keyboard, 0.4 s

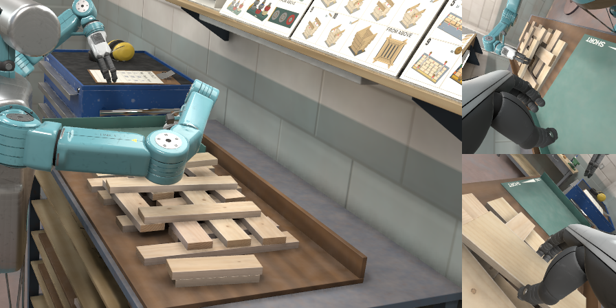R -97 599 1777, 1 100 0, -51 1 86, 51, tips 16 12 125, 20 79 125, 3 79 125. L -336 482 2163, 31 94 14, -42 0 91, 40, tips 15 -19 124, 21 -74 125, 4 -75 125. Base. Camera 696, 3 31 95, 100 -10 0

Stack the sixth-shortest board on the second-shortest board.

R> d25 r1 s94 e3 x14
